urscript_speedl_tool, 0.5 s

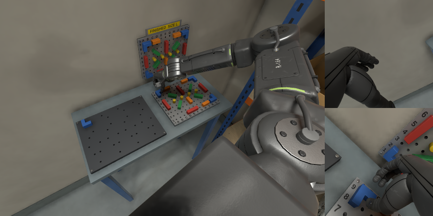R -14 544 534, -2 100 1, -55 -2 83, 29, tips 13 19 104, 20 60 105, 5 60 105, -8 34 52, -18 33 47. L -426 270 107, 0 100 0, 62 0 -78, 81, tips 13 10 103, 18 -89 104, 3 -90 105, -11 -90 102, -24 -88 86. Base. Head -38 53. Camera 1479, 0 80 60, 100 0 0

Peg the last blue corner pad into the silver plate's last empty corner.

speedl(in_tool([0.166, 0.022, -0.016, 0.01, 0.01, -0.71]), a=5) # right
rq_move(163) # right
set_thumb([0.000, 0.000, 0.000]) # right
set_index([0.000, 0.000, 0.000]) # right
set_middle([0.000, 0.000, 0.000]) # right
set_ring([0.000, 0.000, 0.004]) # right
set_little([-0.001, 0.000, 0.002]) # right
speedl(in_tool([0.000, 0.000, 0.000, 0.00, 0.00, 0.00]), a=5) # left
rq_move(0) # left
set_thumb([0.000, 0.000, 0.000]) # left
set_index([0.000, 0.000, 0.000]) # left
set_middle([0.000, 0.000, 0.000]) # left
set_ring([0.000, 0.000, 0.000]) # left
set_little([0.000, 0.000, 0.000]) # left
set_base([0.000, 0.000, 0.000])
set_head([0.00, 0.00])
